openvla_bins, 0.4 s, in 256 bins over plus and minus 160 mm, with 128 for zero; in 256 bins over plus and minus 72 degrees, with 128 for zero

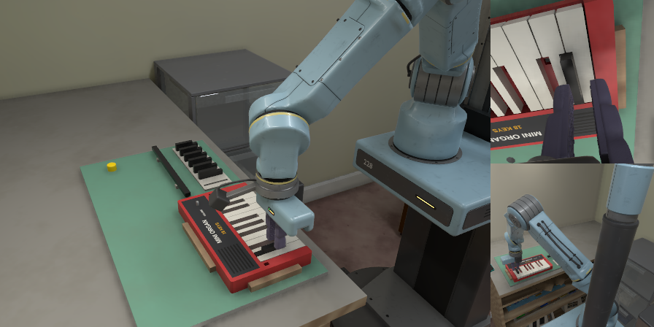R 47 117 704, 0 87 48, 46 43 -77, 14. Base. Camera 514, 0 -87 -49

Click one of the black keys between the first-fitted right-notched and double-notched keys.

129 138 131 127 129 127 50 128 128 128
